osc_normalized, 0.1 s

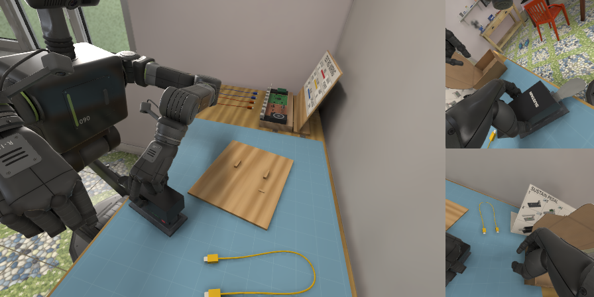R 476 -304 226, 1 10 -99, 98 -22 -2, 9, tips 15 30 124, 15 64 125, 6 43 74, -10 40 66, -21 39 59. L 442 -142 89, 2 -1 -100, 16 99 -1, 51, tips 15 -11 125, 24 -78 125, 7 -78 126, -10 -43 56, -22 -42 51. Base. Camera 725 -391 495, -30 73 -61, 91 42 5

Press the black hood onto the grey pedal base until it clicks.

[0.000, 0.000, 0.000, 0.000, 0.000, 0.000, 0.82, 0.000, 0.000, 0.000, 0.000, 0.000, 0.000, 0.000, 0.000, 0.000, 0.000, 0.000, 0.000, 0.000, 0.000, 0.000, -0.001, 0.001, -0.018, 0.014, 0.001, -0.014, 0.23, 0.000, 0.000, 0.000, 0.000, 0.000, 0.000, 0.000, 0.000, 0.000, 0.000, 0.000, 0.000, 0.000, 0.000, 0.000, 0.000, 0.000, 0.000]
